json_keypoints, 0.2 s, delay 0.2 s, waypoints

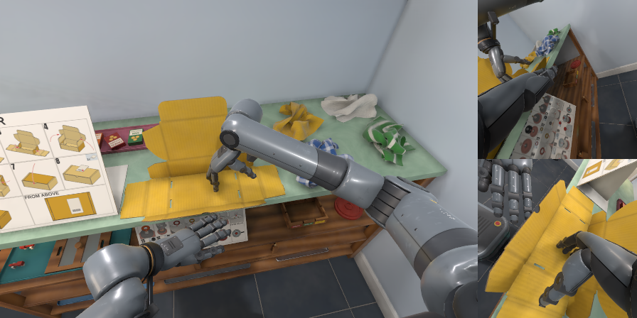R 536 -76 859, -4 -34 -94, 12 93 -35, 96, tips 17 -13 122, 29 107 123, 6 105 125, -18 107 121. L 347 50 810, 9 -16 -98, -53 83 -18, 28, tips 57 -103 74, 33 -143 96, 6 -153 102, -22 -144 97. Base. Camera 126 -15 1396, 67 -13 -73, -19 -98 0
{"right": {"points": [540.4, -34.9, 971.3, 528.5, -130.1, 878.9, 542.7, -22.3, 838.7], "thumb": [16.8, -12.6, 121.6], "index": [29.1, 106.7, 123.2], "middle": [5.6, 104.9, 124.8], "ring": [-18.0, 106.8, 121.0]}, "left": {"points": [335.8, 68.8, 928.3, 334.5, 70.0, 805.9, 360.0, 29.9, 814.8], "thumb": [57.4, -103.0, 74.3], "index": [33.3, -142.7, 96.4], "middle": [5.6, -152.9, 101.6], "ring": [-21.9, -144.4, 96.8]}, "base": [0.0, 0.0, 0.000]}

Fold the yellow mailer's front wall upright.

{"right": {"points": [542.2, -33.9, 959.8, 527.8, -131.1, 869.8, 542.6, -24.4, 826.9], "thumb": [16.7, -12.8, 121.6], "index": [29.0, 106.5, 123.3], "middle": [5.6, 115.2, 123.8], "ring": [-17.6, 106.9, 120.6]}, "left": {"points": [351.2, 63.4, 940.3, 349.3, 65.0, 817.8, 375.0, 24.2, 826.7], "thumb": [58.2, -103.2, 74.6], "index": [33.3, -143.3, 95.9], "middle": [5.6, -152.5, 101.6], "ring": [-22.3, -143.7, 97.7]}, "base": [0.0, 0.0, 0.001]}
